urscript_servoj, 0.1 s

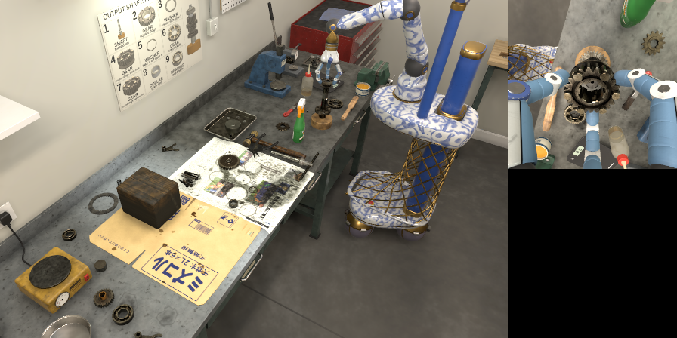R joints -69 22 -42 98 31 67 22, 389 319 253, -11 22 -97, 99 -7 -13, 60, tips 0 -39 146, 32 19 146, -32 19 146. Torso joints 585. Base. Camera -318 2015 1248, 42 -63 -66, -83 -56 1
servoj([-1.2095, 0.3799, -0.7255, 1.7181, 0.5443, 1.1744, 0.3829])
rq_move(147)
set_thumb([0.000, -0.039, 0.146])
set_index([0.032, 0.019, 0.146])
set_middle([-0.032, 0.019, 0.146])
set_torso([0.585])
set_base([0.000, 0.000, 0.0000])

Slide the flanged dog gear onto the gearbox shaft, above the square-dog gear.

servoj([-1.2256, 0.3971, -0.7220, 1.7256, 0.5319, 1.1482, 0.3997])
rq_move(174)
set_thumb([0.000, -0.019, 0.140])
set_index([0.010, 0.005, 0.137])
set_middle([-0.009, 0.005, 0.136])
set_base([0.000, 0.000, 0.0001])
